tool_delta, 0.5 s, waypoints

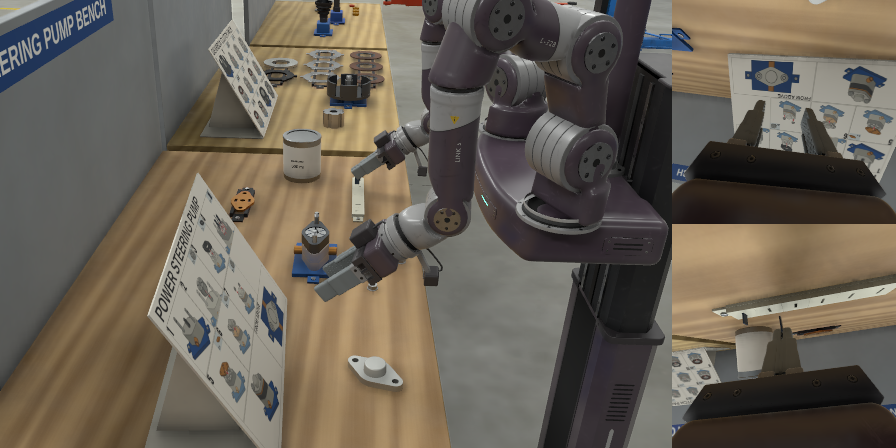R 70 674 1567, -79 61 2, -2 1 -100, 1. L 4 579 916, -75 65 15, -19 0 -98, 52. Base. Camera 729, 1 46 89, 100 -2 0

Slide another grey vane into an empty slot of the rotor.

R443636504446499459499 L500501500500500500500 B500500500
